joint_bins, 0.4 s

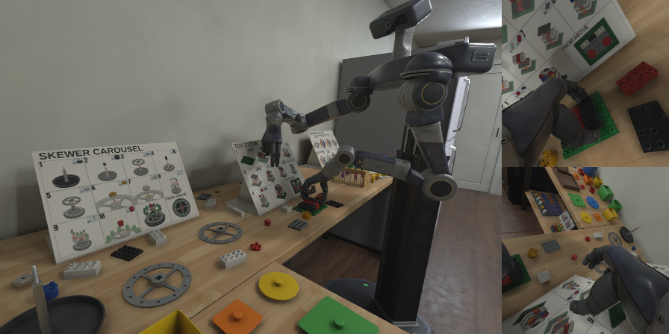R joints 19 69 -72 78 82 -69 -29, 502 40 197, 0 0 -100, 17 99 0, 71, tips 15 4 124, 23 89 125, 6 90 125, -10 40 66, -22 39 60. L joints -4 -15 -22 114 7 -65 -20, 326 20 30, -1 0 -100, -74 67 0, 57, tips 16 -11 124, 24 -83 125, 6 -83 125, -10 -43 56, -22 -42 51. Torso joints 630. Base. Camera 634 961 373, -4 -98 -21, -100 3 2

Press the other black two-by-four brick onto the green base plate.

128 128 128 127 128 128 127 188 128 128 128 128 128 128 128 128 128 128 128 128 128 128 128 128 127 129 122 129 135 126 113 128 128 128 128 128 128 128 128 128 128 128 128 128 128 128 128 128 128 128
